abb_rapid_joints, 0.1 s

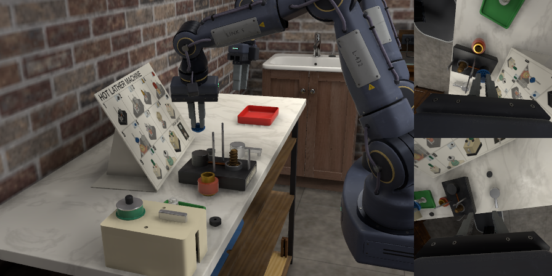R joints -6 23 9 81 -15 76 24, 497 -162 231, 4 16 -99, -11 -98 -17, 41. L joints -45 43 -51 77 29 72 98, 539 81 193, 6 -27 -96, 97 25 -1, 10. Torso joints 512. Base. Camera 132 1123 555, 32 -88 -34, -94 -34 -3
T_ROB_R: MoveAbsJ [-5.7,23.1,8.6,81.5,-14.9,76.0,23.5], vmax, fine, tool0;
T_ROB_R: g_MoveTo 41.4;
T_ROB_L: MoveAbsJ [-44.9,42.6,-51.2,76.8,28.8,71.8,98.3], vmax, fine, tool0;
T_ROB_L: g_MoveTo 10.1;
Set_torso [511.6];
Set_base [0.0,0.0,0.0];

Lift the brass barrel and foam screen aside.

T_ROB_R: MoveAbsJ [-7.8,23.3,7.9,81.4,-20.7,80.4,21.1], vmax, fine, tool0;
T_ROB_L: MoveAbsJ [-48.7,45.6,-54.4,76.0,23.2,73.7,96.9], vmax, fine, tool0;
T_ROB_L: g_MoveTo 0.0;
Set_base [0.1,0.0,0.0];
